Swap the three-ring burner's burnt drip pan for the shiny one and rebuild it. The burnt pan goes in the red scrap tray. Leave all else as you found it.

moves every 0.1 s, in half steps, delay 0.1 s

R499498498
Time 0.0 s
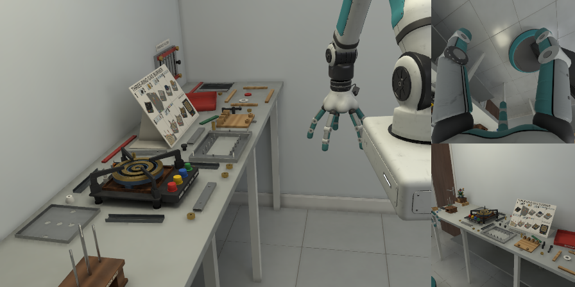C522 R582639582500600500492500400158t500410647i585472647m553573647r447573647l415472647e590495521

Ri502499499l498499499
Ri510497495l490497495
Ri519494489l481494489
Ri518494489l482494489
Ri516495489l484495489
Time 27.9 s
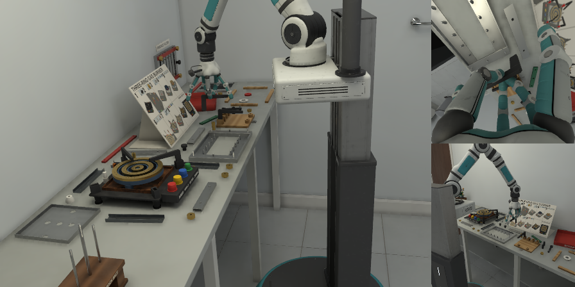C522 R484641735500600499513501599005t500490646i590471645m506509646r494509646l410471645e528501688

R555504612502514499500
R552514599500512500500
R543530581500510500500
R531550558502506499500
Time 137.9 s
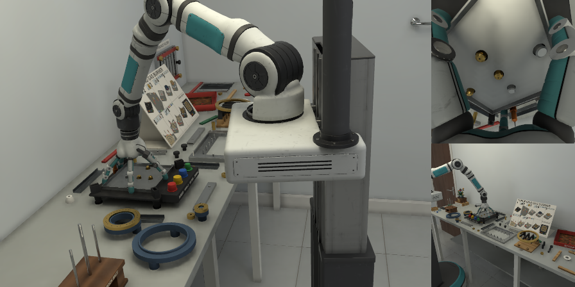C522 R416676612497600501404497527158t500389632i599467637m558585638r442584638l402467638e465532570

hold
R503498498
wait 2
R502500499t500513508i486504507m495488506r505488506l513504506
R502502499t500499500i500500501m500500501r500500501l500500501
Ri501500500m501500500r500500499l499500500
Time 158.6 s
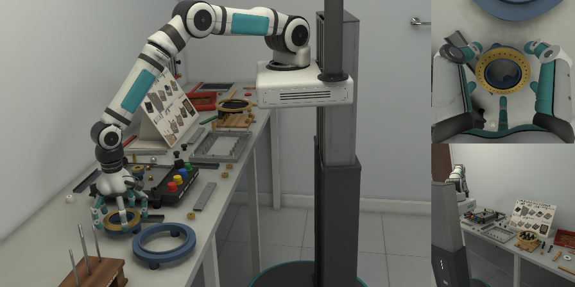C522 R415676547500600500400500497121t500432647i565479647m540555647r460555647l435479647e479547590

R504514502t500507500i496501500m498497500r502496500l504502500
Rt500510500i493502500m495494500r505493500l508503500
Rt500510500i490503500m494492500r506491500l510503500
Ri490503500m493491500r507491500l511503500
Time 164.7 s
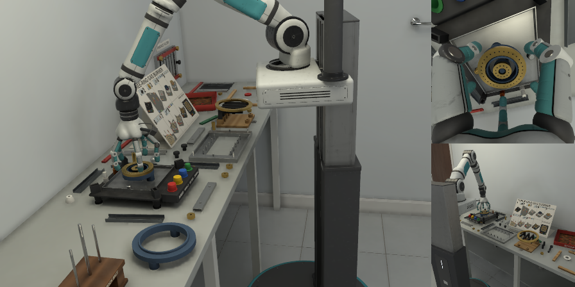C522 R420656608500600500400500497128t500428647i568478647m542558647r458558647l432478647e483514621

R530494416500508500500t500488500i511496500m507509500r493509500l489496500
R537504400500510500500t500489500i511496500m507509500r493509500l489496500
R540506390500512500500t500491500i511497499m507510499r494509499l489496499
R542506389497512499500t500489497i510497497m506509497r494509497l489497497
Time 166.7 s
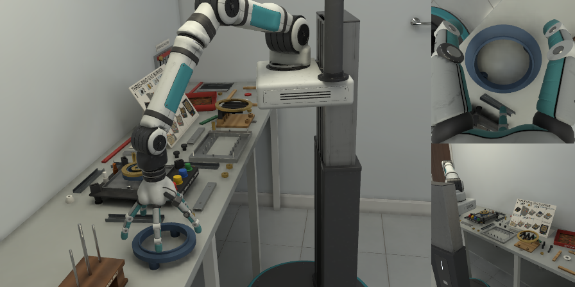C522 R449669519500600500404500528158t500399640i596469640m559581640r441581640l404469640e497535574

hold
R503510501500498500500
R501524502500496500500
R501536502
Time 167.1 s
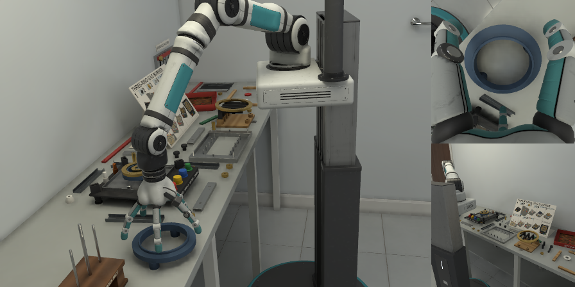C522 R449670519500600500404500528158t500399640i596469640m559581640r441581640l404469640e497536574

R501538502498498501500
R504536502
R502526503t500503502i499500501m499499501r502498502l502501502
R501512502t500507504i496501503m497496503r504495504l505502504
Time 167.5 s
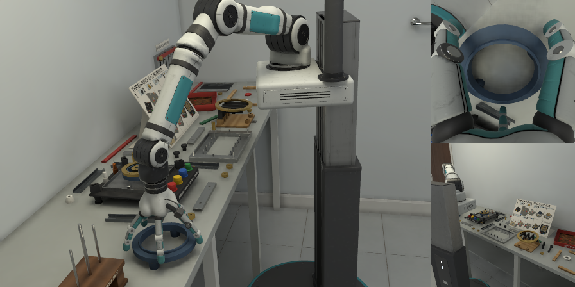C522 R449679519500600500403500526158t500399640i596469640m559581640r441581640l404469640e496543572

Rt500510505i493502505m495493505r506493505l509503505
Rt500511505i490503506m494491506r506491505l511504506
R504498502t500503501i489504504m493491504r507490503l512504503
Rt500496498i495502502m496495502r502497501l499500500
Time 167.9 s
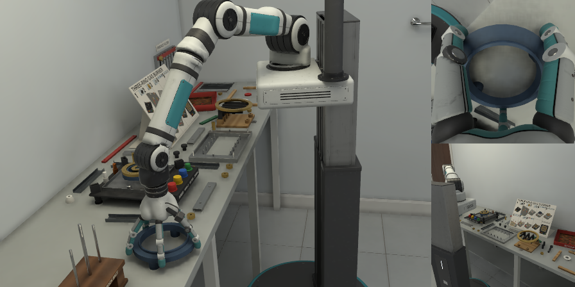C522 R449680519500600500403500526158t500407645i590471644m555575645r446575645l411471645e496543572

Rt500511503i479507506m488483506r512483506l521506506
Rt500530507i455514508m473464507r527463507l545514508
R504496502t500545506i436521502m462448501r539447501l567522501
R501484502t500543506i436520502m462448501
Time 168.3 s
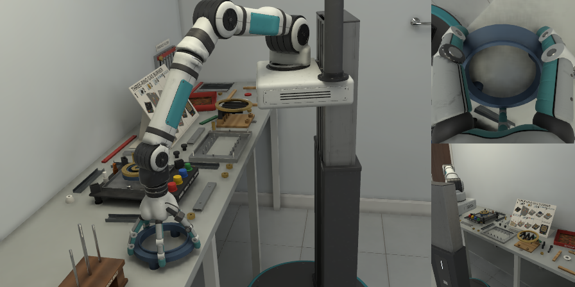C522 R449680519500600500403500526158t500407644i587472645m553572646r447572646l413472645e496543572

R501468502i436519501r538447500l564520500
R500444500m462447500
R500424504
R497418518
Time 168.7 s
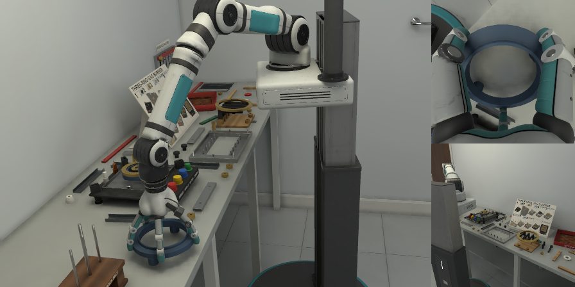C522 R449673519500600500403500526158t500408645i586473645m552572646r448572646l415473646e497536574

R491424534
R481444561
R473462585i436517501m463447500l563518500
R468476604
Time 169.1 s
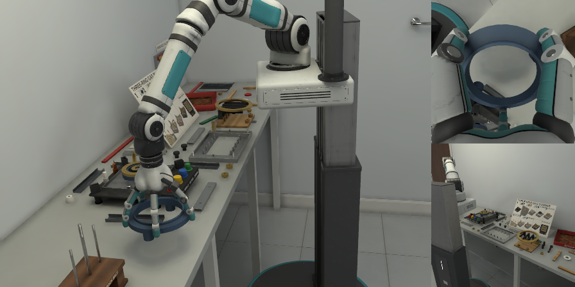C522 R447661526500600500403500526158t500408645i586473645m552572646r448572646l415473646e497527580

R465480614500502500500
R462482617
R462482617
R464484616
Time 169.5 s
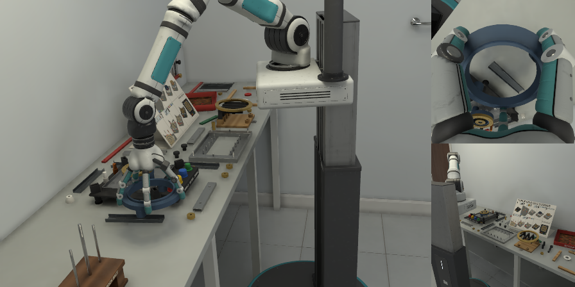C522 R439657549500600499404500527158t500408644i586473645m552572646r448572646l415473646e493518592

R465484618
R463482619i436516501r537447500
R462482617503502501500
R462484617
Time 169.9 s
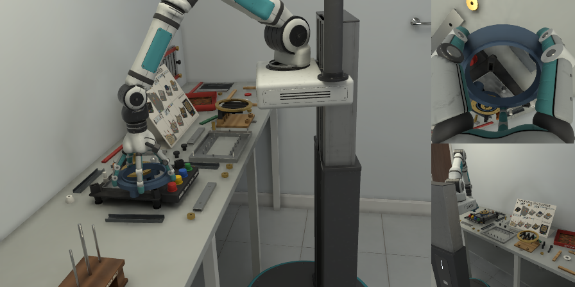C522 R431655575500600499404500526158t500408644i586472645m552572646r448572646l415473646e489513605

R464484616
R467484610500502500500
R471486598
R479500572
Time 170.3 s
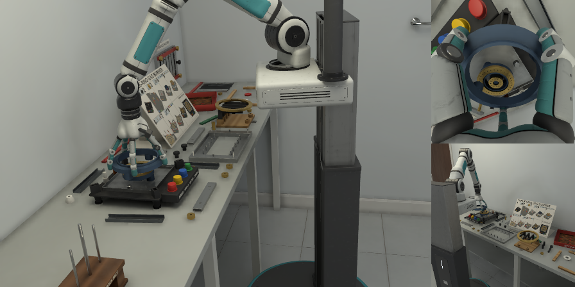C522 R422653599500600500404500527158t500408644i586472645m552572646r448572646l415473646e486512618

R486516546t500543505i435515501r536447500l563517500
R495532522m464448501
R498542508
R502540503
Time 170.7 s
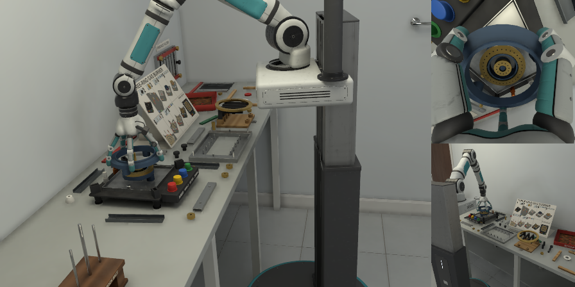C522 R419658611500600500404500528158t500408644i586472645m552572646r448571646l415472646e480516623

R502528503
R504512502
R503500501
hold
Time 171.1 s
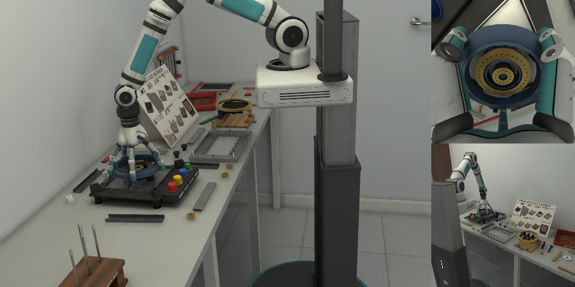C522 R419665611500600500404500528158t500408644i586472645m552571646r448571646l415472646e478520623

Rt500544506i435515501m464449501r536448501l564517501
hold
R501496502
R501500502
R502504503
R502504503
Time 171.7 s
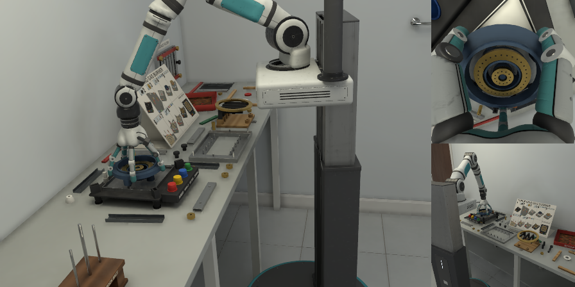C522 R418665611500600500404500528158t500408644i586472645m552571646r448571646l415472646e478520623

R502504503
R501504502t500545506i435514501m465450501r535448501l564517500
R501504502
R501506502
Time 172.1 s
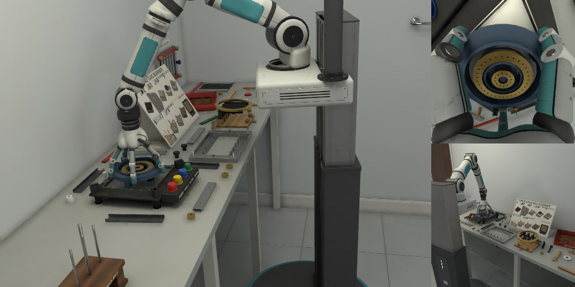C522 R419667611500600500404500528158t500408644i586472645m553571646r449571646l415472646e477521623

R501506502
R501506502
hold
hold
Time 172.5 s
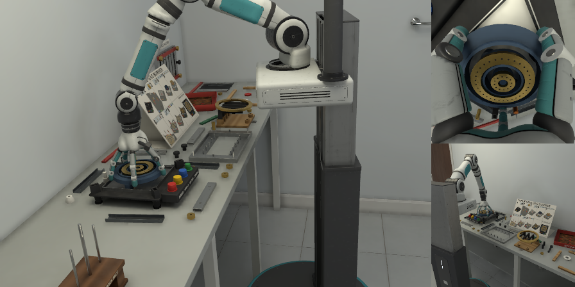C522 R419670611500600500404500527158t500408644i586471645m553571646r449571646l415472646e476523622

Rt500546506m465451502r534449501l564516500
hold
R501498502t500534508i451512506m474463505r525461505l549512505
Rt500511504i483504505m491488504r508487504l516504505
R501500502t500499500i500500501m500500501r500500501l500500501
Rm500501500r500501500
Ri500501501m500501501l500501501
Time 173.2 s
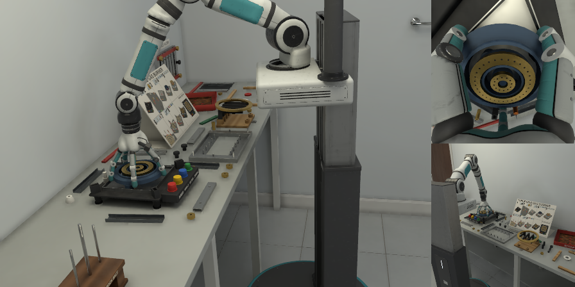C522 R418670611500600500404500527158t500405643i588470644m554572646r448572646l413471645e476523622

Rt500501501i499501501r500500501l501501501
Rt500499501i501500500m501501500r499501500l500501500
Rt500496499i503500498m502504498r497504498l497499498
R503498501t500495497i506499496m504507495r495507495l494498496
R503484501i506499496m504507495l493497495
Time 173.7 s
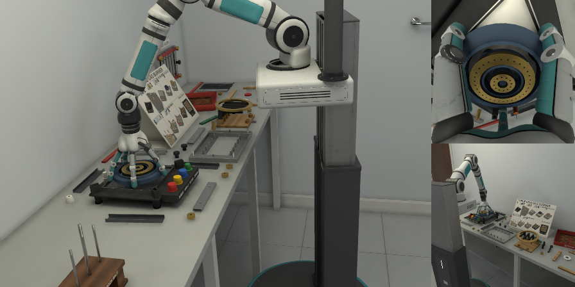C522 R418670611500600500404500528158t500402643i591470644m556575645r446575645l410471644e476523622

R504466502t500499498i503499498m502504497r497503497l496498497
R505446504t500501500i499500500m500501499l500500499
R506432510t500502501l502501501
R514436527
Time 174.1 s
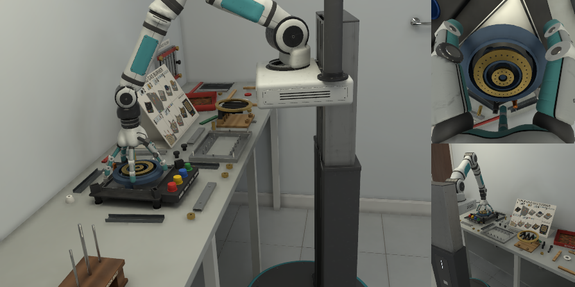C522 R419662611500600500404500528158t500400641i595469641m558580641r442580641l405469640e481516623

R527452547
R541472574
R553488594501500502500
R562496608
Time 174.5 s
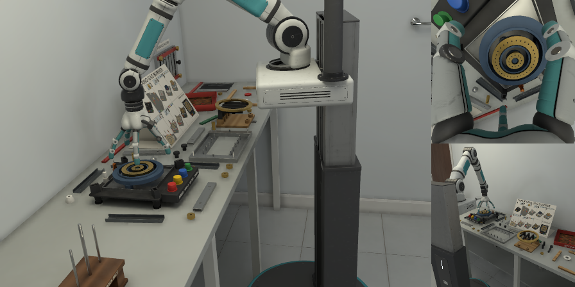C522 R424653620500600500404500528158t500401641i594469641m558580641r442580641l406470641e485509629

R562496612
R563494614
R563496614503498501500
R563496614
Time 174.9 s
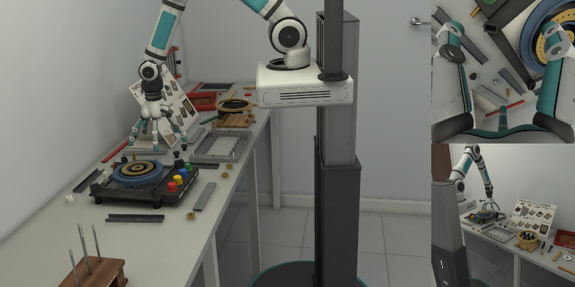C522 R437652644499600500404499528158t500401641i594469641m558580641r442580641l406470641e491503641

R563496614501500502500
R565496613
R563496614
R563496614
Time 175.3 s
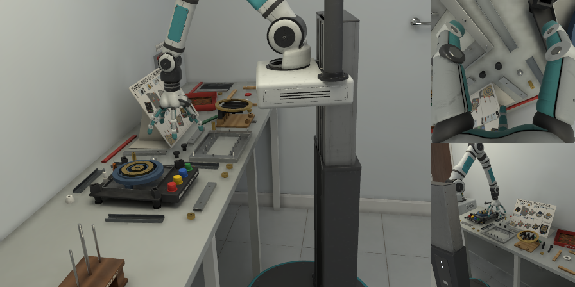C522 R452652671497600500404497527158t500401641i594469641m558580641r442580641l406470641e500499657

R563496614503498501500
R563496614
R563496614
R563496614501500502500
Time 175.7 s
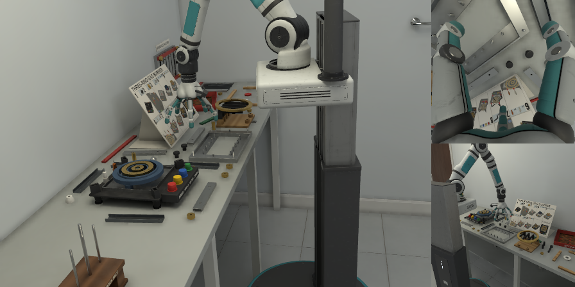C522 R464651693497600500404497526158t500401641i594469641m558580641r441580641l406470641e505498667

R561496613
R561496613
R562496612
R565496613503500501500
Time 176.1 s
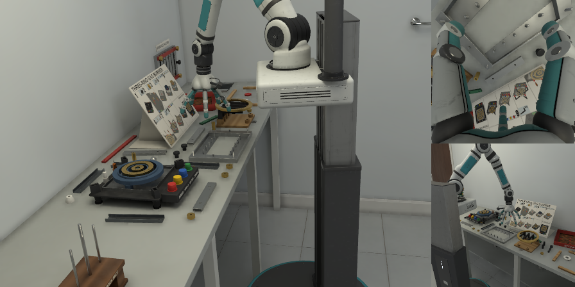C522 R479651720496600500404496526158t500401641i594469641m558580641r441580641l406470641e516501682

R563496614
R562496612
R561496610
R562496608503498501500
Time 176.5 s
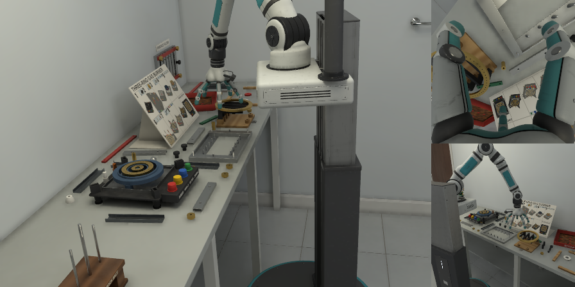C522 R492650745495600501404495526158t500401641i594469641m558580641r442580641l406470641e524505693

R558498601
R547506579
R533514557
R517524532
